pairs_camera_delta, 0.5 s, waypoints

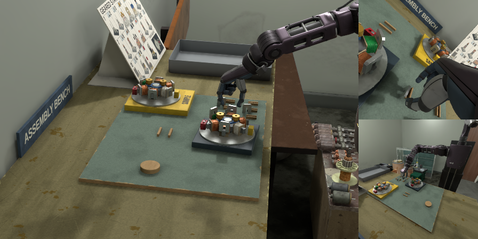R 145 -49 1691, -2 90 43, -96 -14 25, 22, tips 13 15 105, 13 63 106, 6 37 62, -8 34 56, -18 33 50. Base. Camera 734, 3 -90 -43

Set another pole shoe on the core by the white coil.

position x=-2 y=+16 z=+2 rotation rx=-0.1 ry=+0.0 rz=+0.5 grip=+1 thumb thumb_x=+0 thumb_y=+0 thumb_z=+0 middle middle_x=+0 middle_y=+0 middle_z=-1 little little_x=+0 little_y=+0 little_z=+0 | base forward=+0 left=+0 turn_left=+0.0
